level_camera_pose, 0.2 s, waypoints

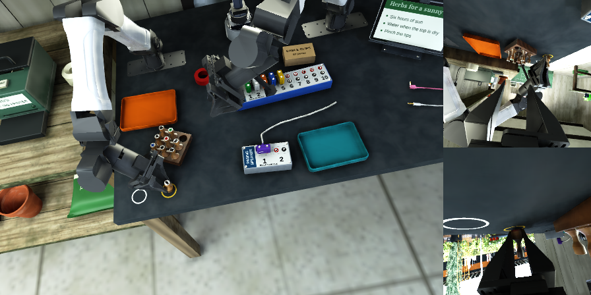R -243 728 297, 72 65 -24, 32 -1 95, 21. L -98 598 444, -83 54 -14, 16 0 -99, 45. Camera 743, -11 87 48, 99 13 0
R439682324572565476532499595021 L475649361417554486516500401045

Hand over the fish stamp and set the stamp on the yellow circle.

R439682324572565476532499595044 L475649361417554486516500401044
